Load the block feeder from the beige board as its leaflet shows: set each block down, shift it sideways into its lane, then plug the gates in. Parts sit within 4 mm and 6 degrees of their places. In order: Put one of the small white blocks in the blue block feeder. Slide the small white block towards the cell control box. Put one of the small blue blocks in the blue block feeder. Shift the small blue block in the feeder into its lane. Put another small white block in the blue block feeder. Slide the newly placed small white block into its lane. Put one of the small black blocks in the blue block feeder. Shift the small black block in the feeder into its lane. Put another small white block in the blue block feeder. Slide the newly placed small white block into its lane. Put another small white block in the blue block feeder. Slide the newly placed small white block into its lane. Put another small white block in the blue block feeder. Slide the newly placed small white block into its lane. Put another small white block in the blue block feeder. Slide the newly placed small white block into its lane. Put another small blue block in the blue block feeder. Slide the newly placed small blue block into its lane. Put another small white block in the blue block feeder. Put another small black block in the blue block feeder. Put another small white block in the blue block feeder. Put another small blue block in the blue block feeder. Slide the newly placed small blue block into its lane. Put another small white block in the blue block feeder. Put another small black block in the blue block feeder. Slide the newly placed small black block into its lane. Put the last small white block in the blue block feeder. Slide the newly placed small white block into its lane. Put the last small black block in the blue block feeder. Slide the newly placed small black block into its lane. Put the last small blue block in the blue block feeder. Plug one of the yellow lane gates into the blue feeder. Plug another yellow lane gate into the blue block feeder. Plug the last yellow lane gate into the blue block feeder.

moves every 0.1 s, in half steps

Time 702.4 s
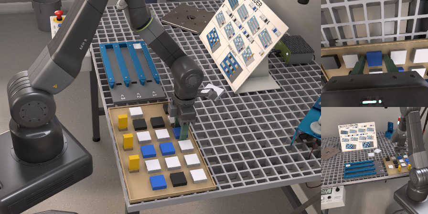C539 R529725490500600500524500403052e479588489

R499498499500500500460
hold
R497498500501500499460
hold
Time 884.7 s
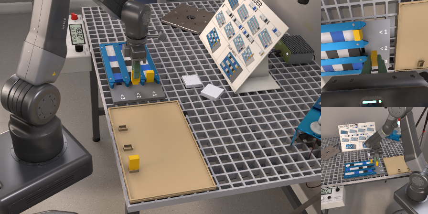C539 R490709547500600499524499403015e446580508

R494518554
R493516534
R496508516
R499502501
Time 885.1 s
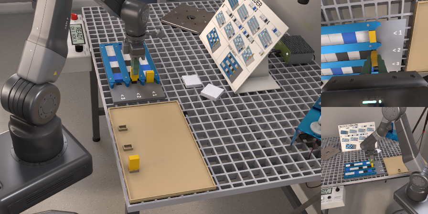C539 R489713556500600499524499403015e447583514

hold
hold
hold
hold
R499506499
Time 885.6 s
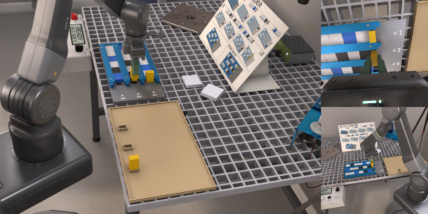C539 R489713556500600500524500403015e447583514

R499514499
R500514497
R500512497
R497514497
